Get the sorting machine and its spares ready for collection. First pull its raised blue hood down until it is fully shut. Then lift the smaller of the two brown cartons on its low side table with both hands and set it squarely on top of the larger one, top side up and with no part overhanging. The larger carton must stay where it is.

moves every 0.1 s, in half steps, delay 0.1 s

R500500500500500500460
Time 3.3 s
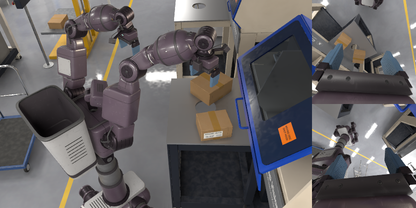C544 R535689481500600500565500424094e463686502 L454702561500600501435499576094e382687600

R506502487496498497460
R516504464488494496460
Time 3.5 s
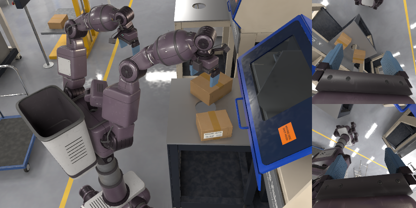C544 R535689481501600500565499424094e463686502 L454702561500600501435499576094e382687600

R528508436479490493500
R535508414471488491460e519502483
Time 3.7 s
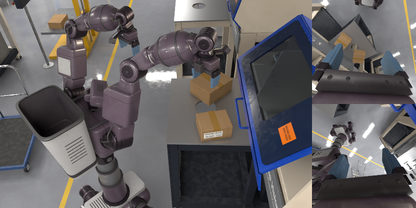C544 R537689477502600495567495426076e464686502 L454702562500600500435499576094e382687600

R535506402467486493472e521504483
R532502400464484495500e529510494
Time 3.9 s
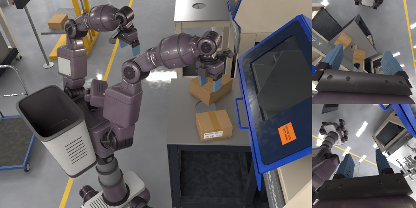C544 R541690468506599484570485430054e466687500 L455702561500600501435499576094e382687600

R527498403462482496500
R523496406464482500500
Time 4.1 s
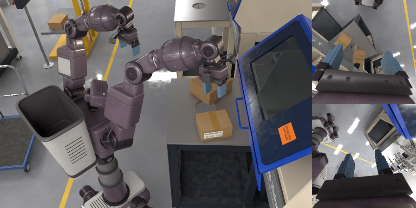C544 R544690457508596473573476436044e469687499 L454702561500600501435499576094e382687600

R518494408463482504500
R514492409463484506500
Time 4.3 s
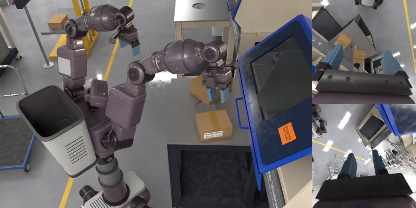C544 R546690448510592462577469445040e472688498 L455702562500600500435499576094e382687600

R511490413464484509500e517504482
R511486419466484511500e513504480
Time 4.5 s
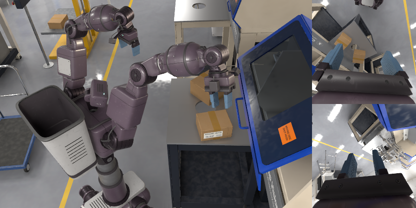C544 R547689439510587451581464453040e474689497 L454702561500600501435499576094e382687600

R508484422465482515500e515504482
R506484424465484517500e516506486
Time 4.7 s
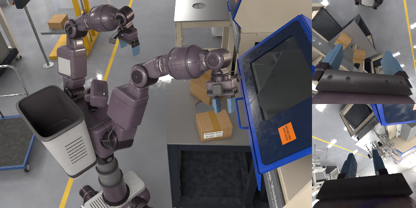C544 R548687431509581442585463462040e475689494 L454702561500600501435499576094e382687600

R505482428467484517500
R504480432469486517500
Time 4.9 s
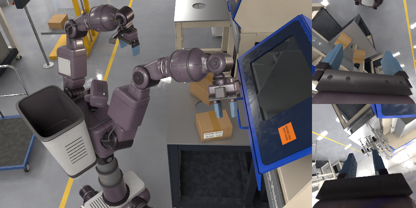C544 R549685421508572431590465474040e478690492 L454702561500600501435499576094e382687600

R502478438469486519500
R499478439468486521500
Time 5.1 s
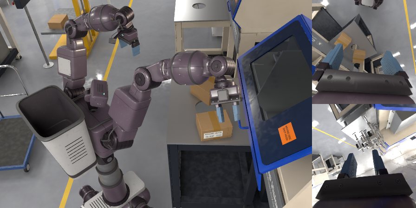C544 R549684416507567426593468480040e479691491 L454702561500600501435499576094e382687600

R501478441470486524500
R501478443470488524500e512504486
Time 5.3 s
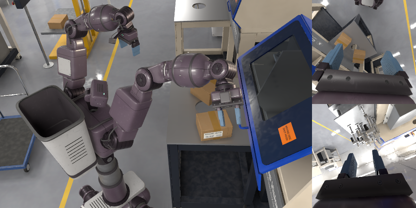C544 R549681410506559420596474488040e480691490 L454702561500600501435499576094e382687600

R500478447472490526500e510504485
R500478449474490526500
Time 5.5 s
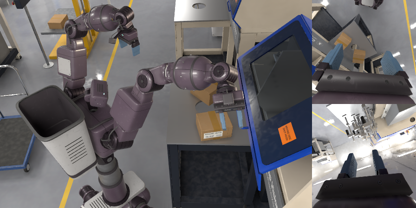C544 R549679405504551414598481494040e482692488 L454702561500600501435499576094e382687600

R499476453473490528500
R501476456473490528500
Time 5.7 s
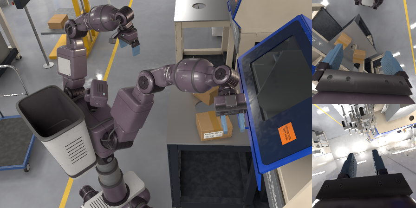C544 R549677400503544410600491499040e483692487 L454702561500600501435499576094e382687600

R500478458475490529500
R502476460475490529500
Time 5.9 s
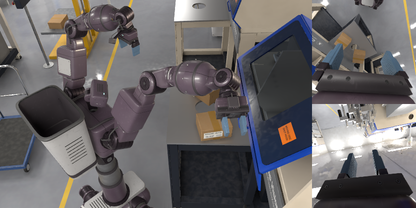C544 R549674394502534406600504503040e485693485 L455702562500600501435499576094e382687600

R502476462475492531500
R502476464477494531500e508506485
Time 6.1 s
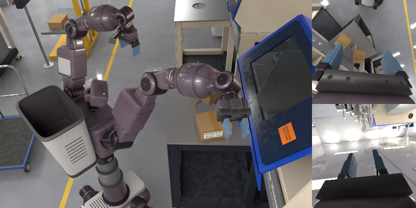C544 R549672391502528404599512506040e485694484 L454702561500600501435499576094e382687600

R503478468477494531500e506504485
R503478468477492531500
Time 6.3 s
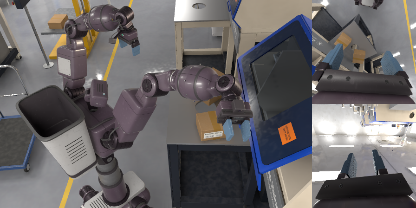C544 R550670387501520402597523506040e487694483 L455702562500600501435499576094e382687600

R503480470479494533500
R504480472479494533500
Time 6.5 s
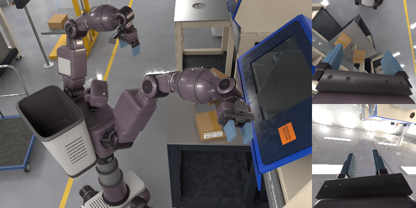C544 R550667384502513401594535506040e487695482 L454702561500600501435499576094e382687600

R504482476481496531500
R503486480484496526500
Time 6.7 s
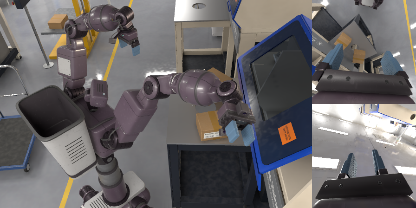C544 R550665381503506400589546505040e488695480 L454702561500600501435499576094e382687600

R502490486489498519500
R502492490492498513500
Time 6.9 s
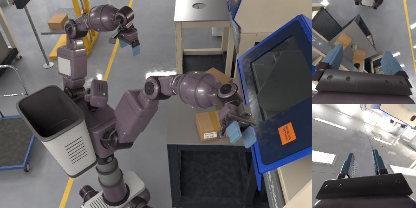C544 R551664380503501400584554503040e489696480 L454702561500600501435499576094e382687600

R503494494495500507500
R502498498497500504500
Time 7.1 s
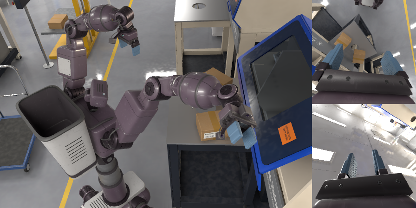C544 R551663379504499400582557502040e490696479 L454702561500600501435499576094e382687600

hold
hold
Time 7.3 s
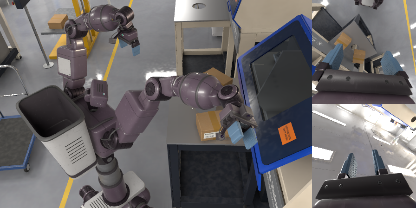C544 R551663379504498400582558502040e490697479 L455702561500600501435499576094e382687600

hold
hold
hold
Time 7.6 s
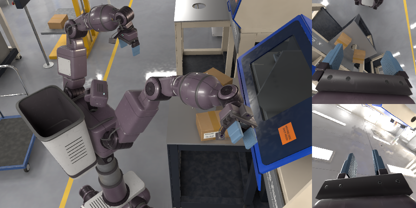C544 R551663379504498400582558502040e490697479 L454702561500600501435499576094e382687600

Re511506508
R498500500e524516516
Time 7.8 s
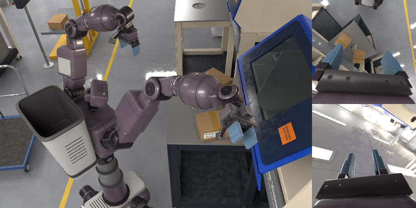C544 R551663379504498400582558502040e490697479 L454702561500600501435499576094e382687600

Re531522519
Re534526515
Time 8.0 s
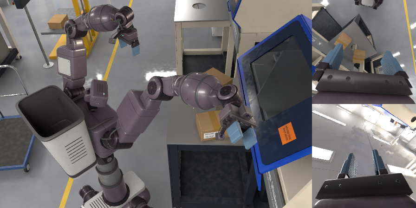C544 R551663379504498400582558502040e492698481 L454702561500600501435499576094e382687600

Re532526513
Re533526511
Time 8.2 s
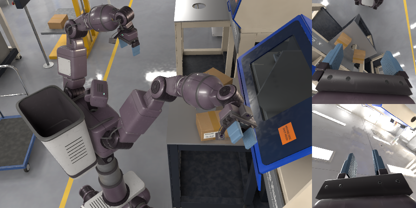C544 R551664379504498400582558502040e495700482 L454702562500600501435499576094e382687600

R500498500e531526509
Re531526507
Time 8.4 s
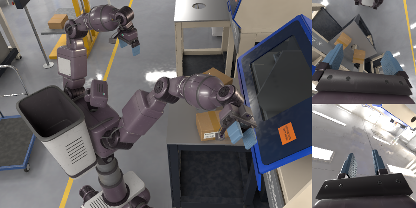C544 R551663379504498400582558502040e499703483 L454702561500600501435499576094e382687600

Re532528505
Re530528503
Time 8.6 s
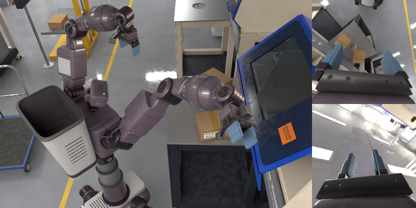C544 R551663379504498400582558502040e503707484 L454702561500600501435499576094e382687600

Re529530498
Re529530496
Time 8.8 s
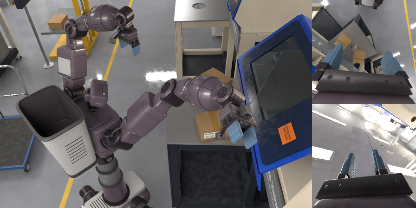C544 R551663379504498400582558502040e505708485 L454702561500600501435499576094e382687600

Re527530494
Re527530494
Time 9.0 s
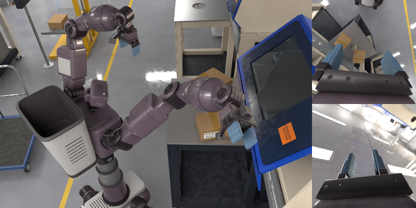C544 R551663379504498400582558502040e508712484 L454702561500600501435499576094e382687600

R498500500e528532490
Re526532488
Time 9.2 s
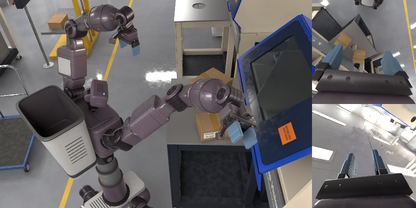C544 R551663379504498400582558502040e510715484 L454702561500600501435499576094e382687600

Re525534484
Re525534482
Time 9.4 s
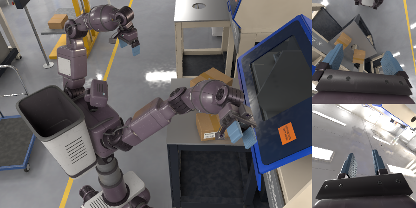C544 R551663379504498400582558502040e513718482 L454702561500600501435499576094e382687600

Re523534479
R500500500e522534475
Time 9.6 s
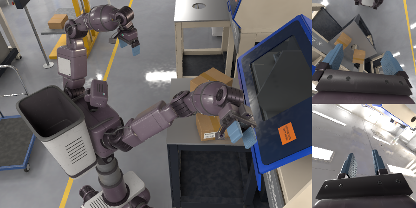C544 R551663379504498400581558502040e515721481 L454702561500600501435499576094e382687600

Re520534473
Re519534469
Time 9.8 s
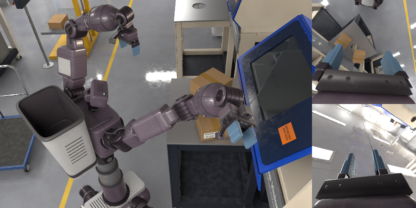C544 R551663379504498400581558502040e518725478 L454702561500600501435499576094e382687600

R500498500e517534466
Re516534462
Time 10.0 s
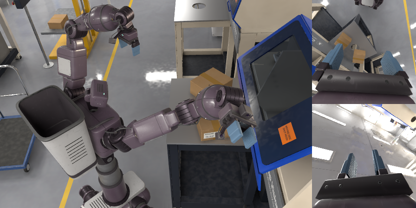C544 R551663379504498400581558502040e520730473 L454702561500600501435499576094e382687600

Re512532459
Re509532457
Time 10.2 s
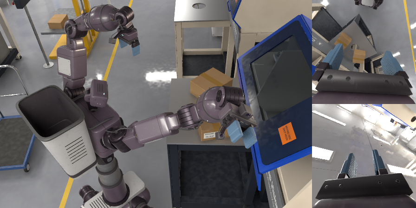C544 R551663379504498400581558502040e521731471 L454702561500600501435499576094e382687600

R500500500e505530454
Re502522462
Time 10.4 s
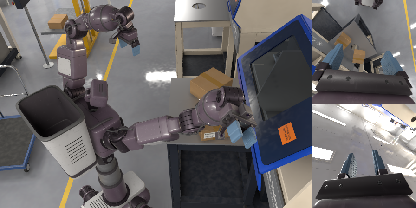C544 R551663379504498400581558502040e522735467 L454702561500600501435499576094e382687600

hold
hold
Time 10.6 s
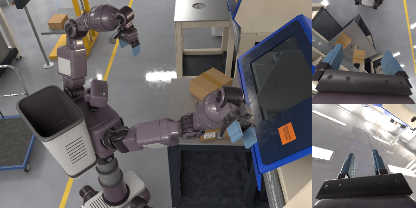C544 R551663378504498400581558502040e522737463 L455702561500600501435499576094e382687600

hold
R501502506499494506500
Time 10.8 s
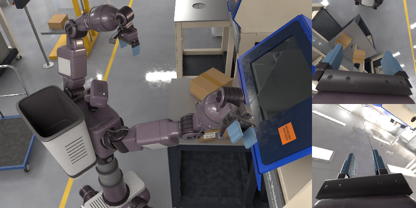C544 R551663379504498400581558502040e522737462 L454702562500600501435499576094e382687600

R502508514498486512500
R504522541495480517500
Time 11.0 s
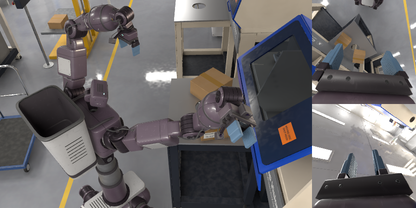C544 R551664379506498400580560504040e523738463 L454702561500600501435499576094e382687600

R504538567494476523500
R504552590492476523500e535568586
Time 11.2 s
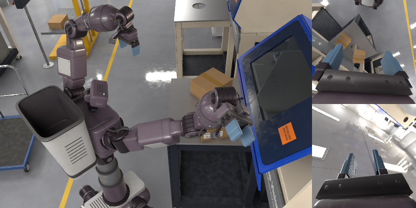C544 R551668386517497401573567510040e527744472 L454702561500600501435499576094e382687600

R501560595495478521500e529570587
R501562595495482519500
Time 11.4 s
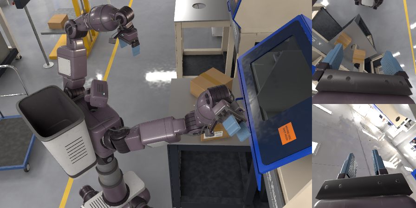C544 R551672393523496403569571513040e529747476 L454702562500600501435499576094e382687600

R500560595495484517500
R499560597494484515500
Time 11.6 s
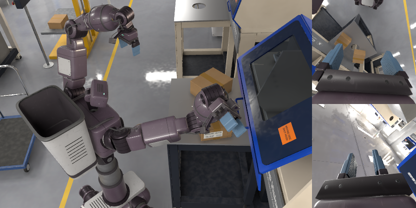C544 R552678403529496405563576516040e531755485 L454702561500600501435499576094e382687600

R501558599494484513500
R503560598496486514500
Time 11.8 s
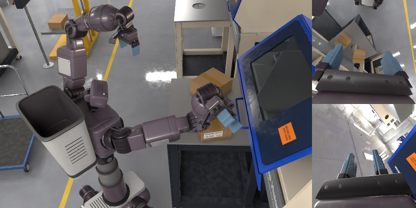C544 R552686415537495407557580518040e532765498 L454702562500600501435499576094e382687600

R501560595496488514500
R501560595494488513500
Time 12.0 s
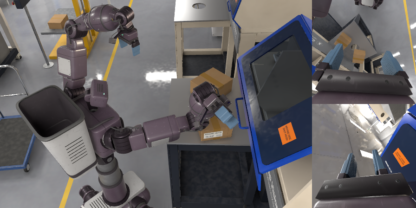C544 R552691423540495409553583519040e532769501 L454702562500600501435499576094e382687600

R501560595494486511500e485574560
R503560596494486511500e482574554
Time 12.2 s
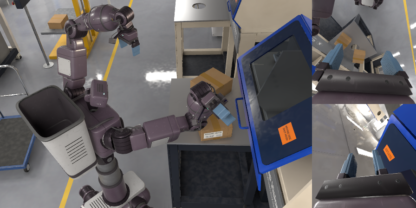C544 R552697432545495411548585519040e531776508 L454702561500600501435499576094e382687600

R503560596492488511500
R505562596492488513500
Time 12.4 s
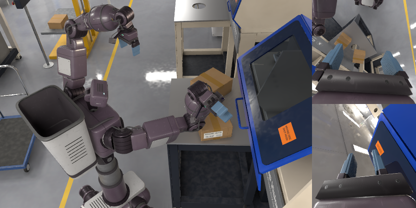C544 R552703442549494413544588519040e529783514 L454702561500600501435499576094e382687600

R505560598492486513500
R505560598492486513500
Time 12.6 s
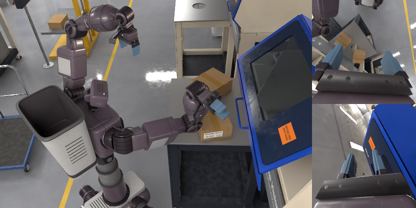C544 R553709452553494416539590518040e526791519 L455702561500600501435499576094e382687600

R505560596492486511500
R508562594490486513500
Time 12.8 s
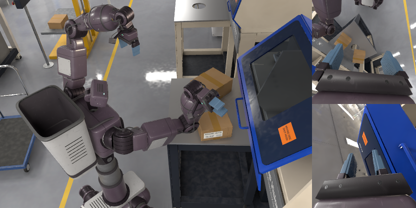C544 R553715462558494419535592517040e523799525 L454702562500600501435499576094e382687600

R510562595490484513500
R512562595488482512500
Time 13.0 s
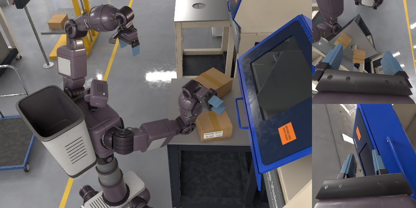C544 R554722472562493422530594515040e518806529 L454702561500600501435499576094e382687600

R514562595486482514500
R520560592483480516500
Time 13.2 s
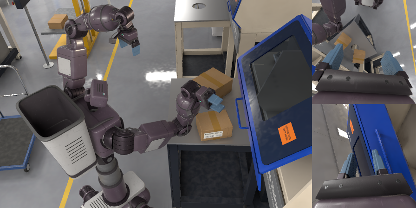C544 R555728481567493426525596513040e513813533 L454702561500600501435499576094e382687600

R526556583481476517500
R526542557481478515500
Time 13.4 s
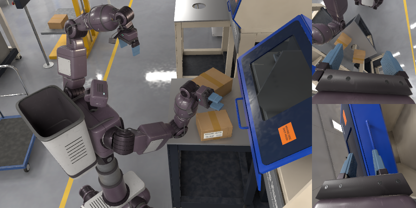C544 R557734491573493432518598509040e508820535 L454702561500600501435499576094e382687600

R521526532484482512500
R519512511489486508500
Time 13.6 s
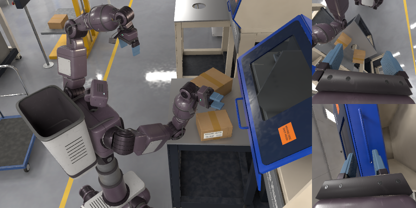C544 R560738496578492438513599503040e504824536 L454702562500600501435499576094e382687600

R514504502491490505500
R509500497495494503500
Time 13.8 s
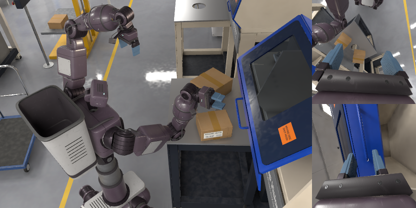C544 R562739497581492442510600500040e504826535 L454702561500600501435499576094e382687600

hold
hold
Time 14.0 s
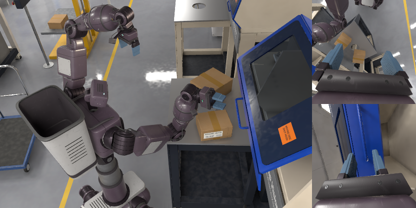C544 R562739496582492444509600499040e504826534 L454702561500600501435499576094e382687600

hold
R513500492
R529498484
